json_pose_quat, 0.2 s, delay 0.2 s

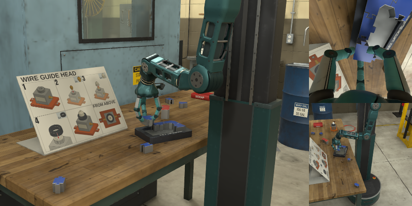R -11 -375 79, 0 -1 -100, 58 81 0, 30, tips 0 -23 151, 21 12 152, -20 11 152. Base. Camera 1013 487 460, -76 -61 -23, -63 78 2
{"arm": {"position": [-0.011, -0.375, 0.079], "rotation": [0.001, 0.304, 0.953, -0.003], "gripper": 0.030, "thumb": [0.000, -0.023, 0.151], "index": [0.021, 0.012, 0.152], "middle": [-0.020, 0.011, 0.152]}, "base": [0.000, 0.000, 0.000]}

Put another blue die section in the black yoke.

{"arm": {"position": [-0.011, -0.373, 0.077], "rotation": [-0.006, 0.304, 0.952, 0.008], "gripper": 0.016, "thumb": [0.000, 0.009, 0.133], "index": [-0.018, -0.011, 0.123], "middle": [0.019, -0.010, 0.120]}}
